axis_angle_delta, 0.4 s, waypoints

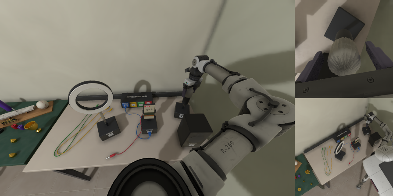R 776 -260 232, -1 -1 -100, 51 -86 0, 85. Base. Camera 252 4 684, 72 3 -70, 4 -100 0

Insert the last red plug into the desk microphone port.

position: -0.6 0.5 6.8; rotation: 0.46 0.04 0.89 1.2
base: 0.0 0.0 0.0
